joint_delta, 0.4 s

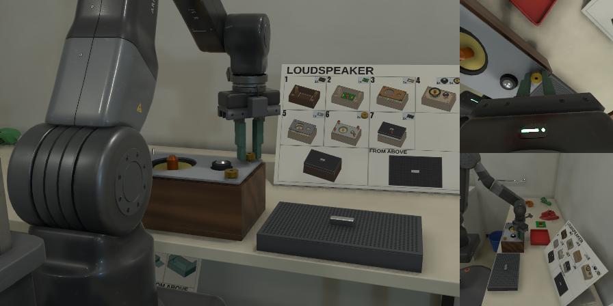R joints -2 33 92 0 54 -42, 522 -50 125, 0 0 -100, 69 -72 0, 22. Torso joints 411. Base. Camera -392 -328 381, 91 32 -26, 32 -95 -1

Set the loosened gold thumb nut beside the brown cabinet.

R500497497500508339478 B500500500
